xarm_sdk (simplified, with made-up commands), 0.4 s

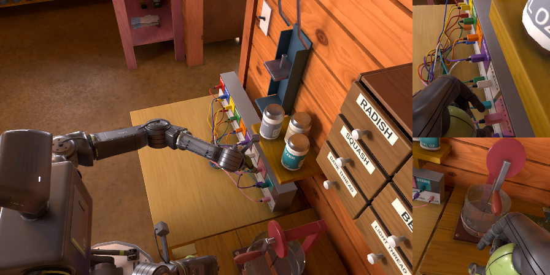R 417 -165 252, 5 37 -93, 99 -12 0, 12, tips 15 28 125, 15 65 125, 6 44 74, -10 41 66, -22 39 59. L 666 182 117, 62 -16 -77, 18 -92 34, 12, tips 14 -28 124, 15 -66 125, 6 -43 74, -10 -40 65, -22 -39 60. Base. Camera 372 -440 1125, 12 61 -78, 98 -17 1
right.set_servo_cartesian([417.3, -164.9, 251.5, 179.8, -22.1, 83.2])
right.set_gripper_position(104)
right.move_thumb(15.2, 27.8, 124.5)
right.move_index(15.2, 65.2, 125.2)
right.move_middle(6.0, 44.0, 74.3)
right.move_ring(-10.1, 40.5, 66.0)
right.move_little(-21.7, 39.4, 59.3)
left.set_servo_cartesian([666.1, 181.7, 117.3, 156.0, -33.0, 24.4])
left.set_gripper_position(107)
left.move_thumb(14.4, -27.7, 124.4)
left.move_index(14.9, -66.2, 125.2)
left.move_middle(5.9, -43.2, 73.5)
left.move_ring(-10.0, -39.9, 65.3)
left.move_little(-21.7, -38.9, 59.8)
base.move(0.0, 0.0, 0.0)

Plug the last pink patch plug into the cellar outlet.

right.set_servo_cartesian([417.2, -164.8, 251.6, 179.8, -22.0, 83.2])
right.set_gripper_position(105)
right.move_thumb(14.9, 27.3, 124.5)
right.move_index(14.5, 66.1, 125.3)
right.move_middle(6.0, 43.9, 74.2)
right.move_ring(-10.1, 40.5, 66.1)
right.move_little(-21.4, 39.4, 59.4)
left.set_servo_cartesian([636.3, 185.3, 147.9, 159.1, -33.3, 16.7])
left.set_gripper_position(104)
left.move_thumb(14.4, -27.9, 124.4)
left.move_index(14.8, -65.7, 125.1)
left.move_middle(5.8, -43.4, 73.9)
left.move_ring(-10.0, -39.9, 66.0)
left.move_little(-21.5, -39.0, 60.0)
base.move(0.1, 0.0, 0.0)
